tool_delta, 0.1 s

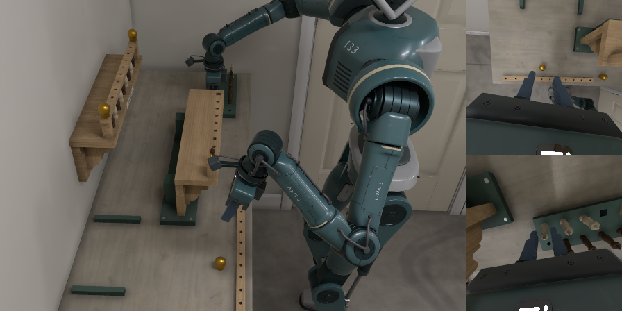R -50 1024 1532, 0 100 0, 3 0 100, 26. L 5 870 841, -35 94 6, 20 1 98, 36. Base. Camera 1094, 1 64 77, 100 -2 0

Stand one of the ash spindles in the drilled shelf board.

R500500520500500499500 L500500500 B500500500
